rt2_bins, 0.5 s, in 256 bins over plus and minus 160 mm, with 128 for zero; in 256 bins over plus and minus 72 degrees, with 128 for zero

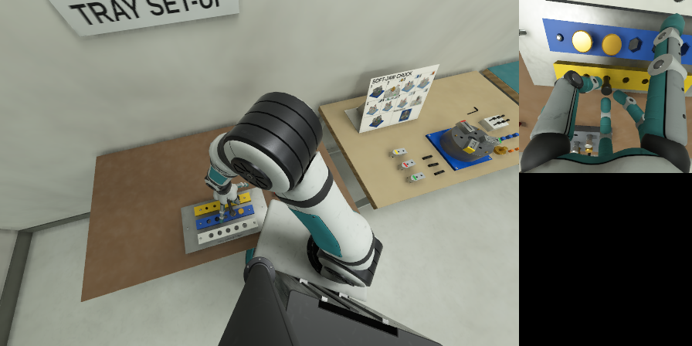R 171 411 75, 0 0 -100, 26 97 0, 27, tips 0 -21 146, 103 -33 138, 13 17 146, -12 17 146, -99 -32 139. Base. Head 18 66. Camera -3 209 875, 39 12 -91, 30 -95 0

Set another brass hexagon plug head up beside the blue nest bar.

0 200 130 145 128 128 111 198 128 128 128 132 127 125 128 129 128 128 128 128 121 126 123 128 128 128 128 128
